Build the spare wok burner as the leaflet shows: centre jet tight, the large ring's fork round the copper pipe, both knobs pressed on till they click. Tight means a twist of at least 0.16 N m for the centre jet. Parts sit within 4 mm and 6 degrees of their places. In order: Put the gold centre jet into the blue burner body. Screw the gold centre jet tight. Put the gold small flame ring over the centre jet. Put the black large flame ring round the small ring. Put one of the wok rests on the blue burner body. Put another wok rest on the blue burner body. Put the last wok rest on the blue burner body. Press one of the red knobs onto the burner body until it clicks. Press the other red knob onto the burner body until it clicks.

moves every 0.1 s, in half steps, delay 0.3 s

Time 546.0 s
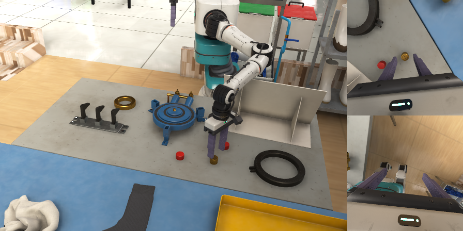C534 R503663738500600500505500600128e534575803 L548722512500600500430500429058e592640571

L500526500
hold
hold
L500498500500500500460
L500500500500500500460
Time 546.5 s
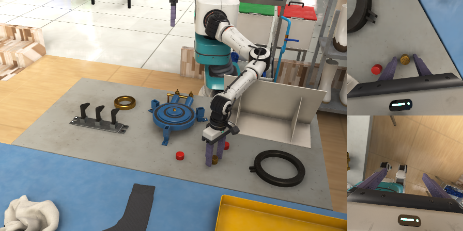C534 R503663738500600500505500600128e534575803 L547732513500600500430500429058e591644571

L500500500500500500460
hold
hold
L500500500500500500461
L500500500
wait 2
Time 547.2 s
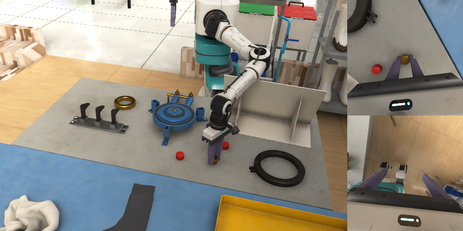C534 R503663738500600500505500600128e534575803 L547732513500600500430500429031e591644571

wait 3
L499464501
L494432509
L482432533
L466450557500502500500
L450466579
L440476595503502500500e510500507
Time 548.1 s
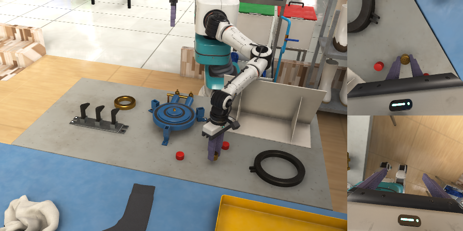C534 R503663738500600500505500600128e534575803 L546722515500600499430500429030e594640572

L435480602
L434482604
L436482605501502501500
L436480605e482502487
L436480605e465504479
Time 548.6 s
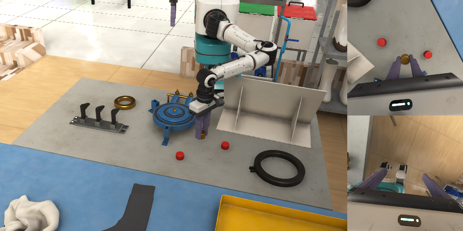C534 R503663738500600500505500600128e534574803 L533715536500600499429500430030e597638574

L434480604503502500500e452498472
L434480604e446498469
L441482596501502501500e438502472
L464488560
hold
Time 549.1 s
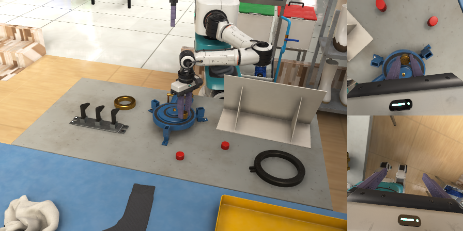C534 R503663738500600500505500600128e534575803 L515709565500600499428500431030e590637569

L499500501
hold
L500500500
L499508501
L499518504
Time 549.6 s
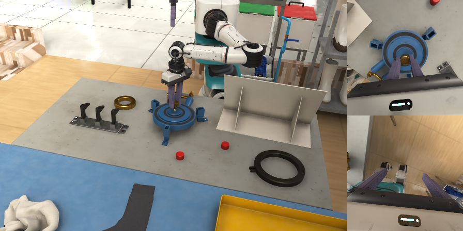C534 R503663738500600500505500600128e534574803 L507707578500600500427500432030e581637565

L499520504
L501516501
L500508500
hold
hold
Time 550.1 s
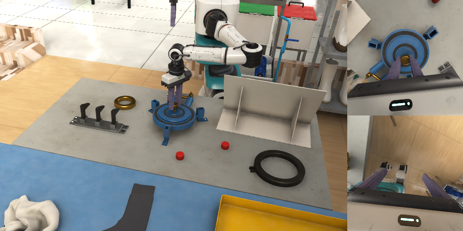C534 R503663738500600500505500600128e534574803 L506711579500600500427500432030e580637565

hold
hold
L497498500
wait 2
L497498500500522500500
L497500500500560500500
L497502500500584500500
L497502500500592500500
L497502500500594500500
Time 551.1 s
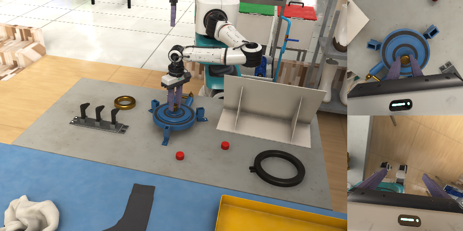C534 R503663738500600500505500600128e534574803 L506711579500600500423500437030e580637565

L497502500500594500500
L497500500500594500500
L497500500499594499500
L497502500499594499500
L497502500500594500500
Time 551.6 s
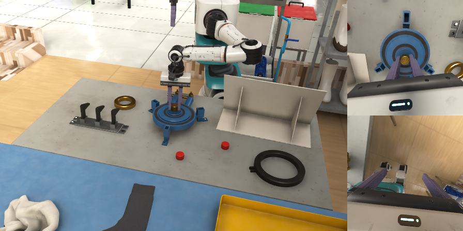C534 R503663738500600500505500600128e534574803 L506711579500600500401500516030e579634565

L499502499500594500500
L499500499499594499500
L499502499499592499500
L499502499500592500500
L499500499500594500500
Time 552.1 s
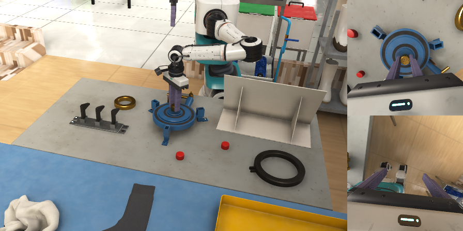C534 R503663738500600500505500600128e534574803 L506712579500600500458500591030e579630564

L499500499499594501500
L499502499499592501500
L499502499500592500500
L499502499500592500500
L499502499499592501500
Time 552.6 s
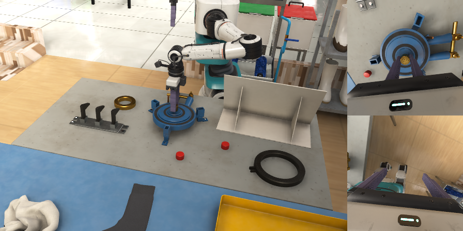C534 R503663738500600500505500600128e534574803 L506712579500600500536500593030e578628564

L499500499499594501500
L499502499500594500500
L499502499500592500500
L499502499499592501500
L499500499499592501500
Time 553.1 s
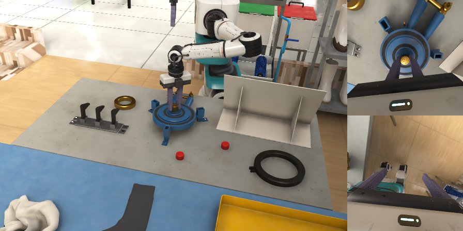C534 R503663738500600500505500600128e534574803 L506712579500600500598500522030e577625564

L497502497500592500500
L497502497500592500500
L497502497499592501500
L497500497499592501500
L496500499500594500500
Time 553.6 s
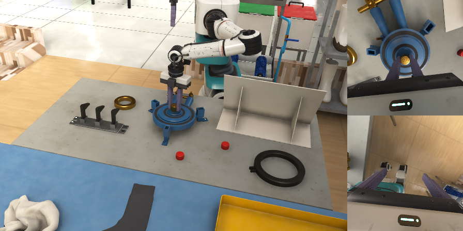C534 R503663738500600500505500600128e534574803 L506712579501600500584500445030e577624564

L496502499500592500500
L496502499499564501500
L497502500500526503500
hold
L497500500500500500500
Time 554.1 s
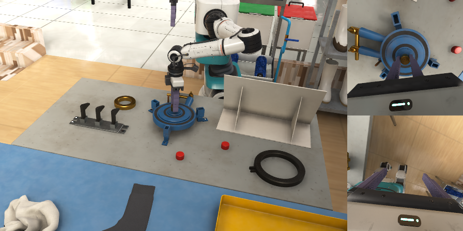C534 R503663738500600500505500600128e534574803 L507712579501600500505500400030e576622564

hold
hold
L500500500500500500500
hold
hold
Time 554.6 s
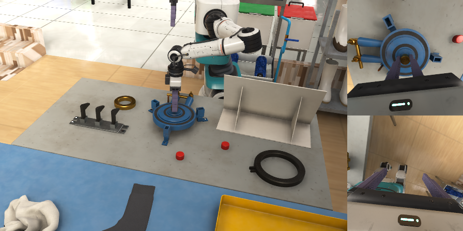C534 R503663738500600500505500600128e534574803 L507712579501600500498500400030e576622564

hold
hold
L500500500500500500513
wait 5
L497500500500476500500
L497502500499434501500
L497502500499406501500
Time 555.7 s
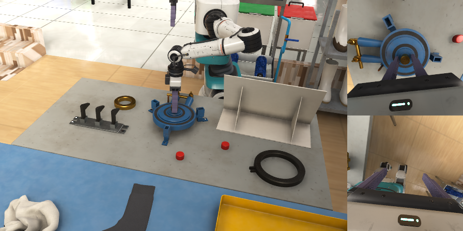C534 R503663738500600500505500600128e534574803 L507712579501600500498500400043e576622564

L500502500501398501500e501504501
L500502500501398501500
L500500500500398500500
L500500500500398500500e497502500
L500500500500398500500
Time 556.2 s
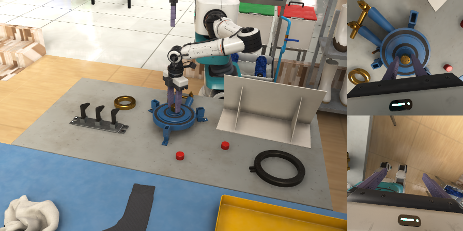C534 R503663738500600500505500600128e534575803 L506712579500600500572500431043e576622564

L500500500500398500500
L500500500500398500500e501506499
L500500500500398500500
L500502500500398500500
L500502500500398500500
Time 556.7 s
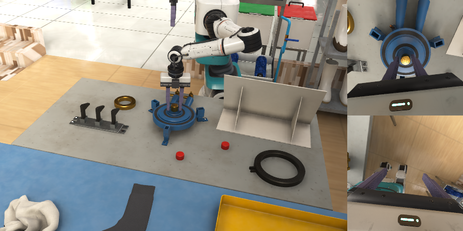C534 R503663738500600500505500600128e534574803 L506712579500600500598500522043e576622564

L500500500500398500500e500506500
L500500500500398500500
L500500500500398500500
L500500500500398500500
L500500500500398500500e497506500
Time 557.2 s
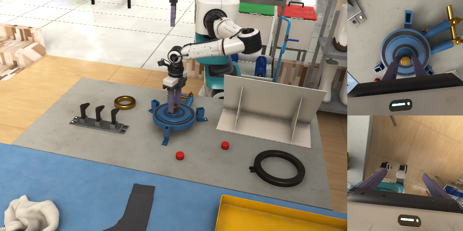C534 R503663738500600500505500600128e534574803 L506712579500600500545500589043e576622564

L500500500500398500500
L500500500500398500500
L500502500501398501500e503500500
L500502500501398501500
L500500500500398500490
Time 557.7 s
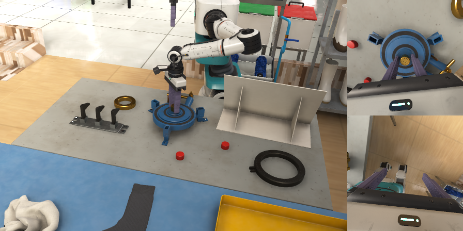C534 R503663738500600500505500600128e534575803 L506712579500600500442501582043e576623564

L500500500500398500500e500506500
L499500501500422500500
L500500500500462500500
hold
hold
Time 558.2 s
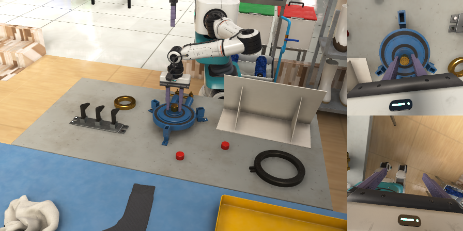C534 R503663738500600500505500600128e534574803 L506713579500600500400500505033e576623564

L499500501500502500482
hold
hold
hold
L497500500501524501500
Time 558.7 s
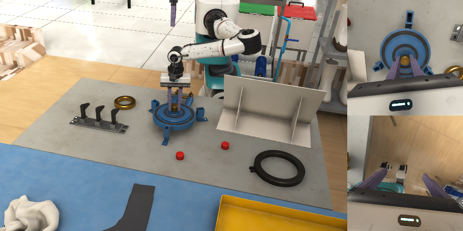C534 R503663738500600500505500600128e534574803 L506713579501600500400501500030e576623564

L496500501501564501500
L496500501500594500500e501502499
L497500500500602500500
L497500500500604500500
L497500500500604500500
L497500500500604500500e497502500
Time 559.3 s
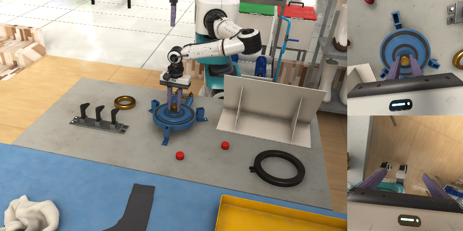C534 R503663738500600500505500600128e534574803 L506713579501600500409501541030e576623564

L497500500500604500500
L497500500500604500500
L497500500500602500500e501502499
L497500500500602500500
L497500500500604500500
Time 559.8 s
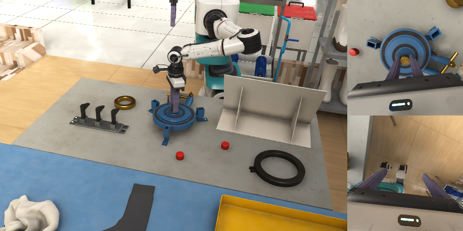C534 R503663738500600500505500600128e534575803 L506713579501600500483500599030e576623564

L497500500500604500500
L499500499500604500500e501500501
L499500499500604500500
L496500499500602500500
L496500499501602499500e500502497
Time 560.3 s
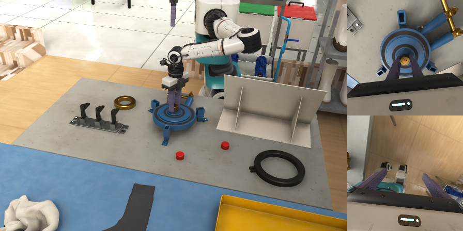C534 R503663738500600500505500600128e534574803 L506713579500600500579500562030e576622564

L496500499501604499500
L496500499500604500500
L496500499500604500500e499502499
L496500499500604500500
L496500499499602501500
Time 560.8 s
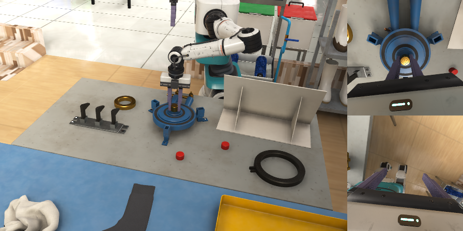C534 R503663738500600500505500600128e534574803 L506713579500600500598500478030e576622564

L496500499499602501510
L496500499499604501508e500504500
L496500499500580500513
L496500499500538500500
hold
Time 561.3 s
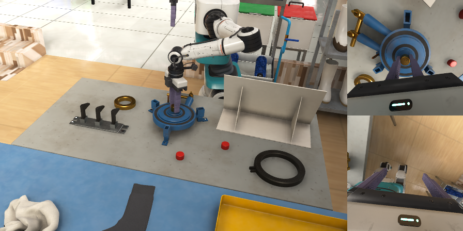C534 R503663738500600500505500600128e534574803 L507713579500600500537500407030e576621564

L500500500
L500500500499476501500
L500500500499436501500
L500500500500408500500
L500500500500398500500e497504500
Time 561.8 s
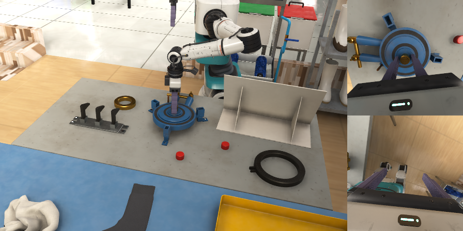C534 R503663738500600500505500600128e534574803 L506713579500600500503500400043e576622564

L500500500500398500500
L501500501500398500500
L500500500500398500500e501504499
L500500500500398500500
L500500500500398500500
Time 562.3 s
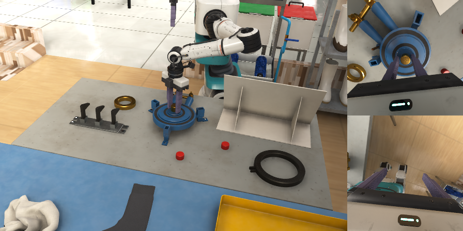C534 R503663738500600500505500600128e534575803 L506713579500600500573500432043e576622564

L500500500500398500500
L500498500500398500500e503506500
L500498500500400500500
L500500500500400500500
L500500500500398500500
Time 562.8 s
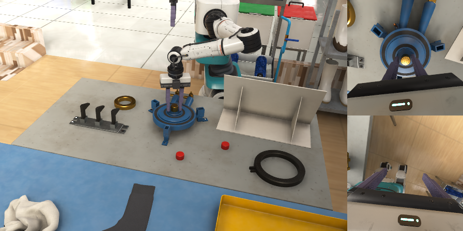C534 R503663738500600500505500600128e534574803 L506713579500600500594500533043e576622564

L500500500500398500500e503504500
L500500500500398500500
L500500500500398500500
L500500500500398500500e500504500
L500500500500398500500
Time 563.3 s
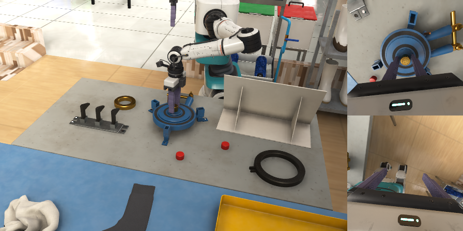C534 R503663738500600500505500600128e534574803 L506713579500600500535500594043e576622564

L500500500500398500500
L500500500500398500500e504502499
L500500500500400500500
L500500500500400500490
L500500500500398500500
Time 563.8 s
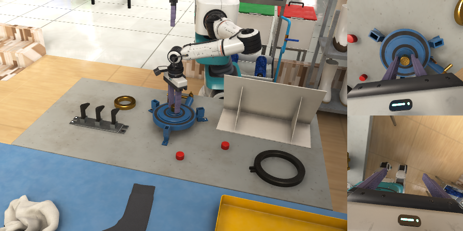C534 R503663738500600500505500600128e534575803 L506713579500600500442500581043e576623564

L500500500500420500500e506504500
L500500500500462500500
hold
hold
hold
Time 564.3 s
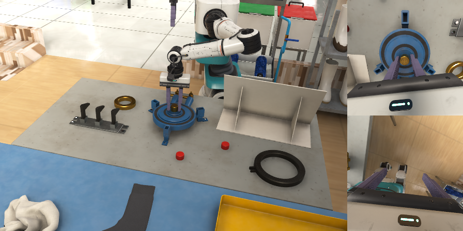C534 R503663738500600500505500600128e534574803 L506713579501600500400501501033e576624564

hold
hold
L499500501501500501482
hold
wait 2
L497500500499500501500
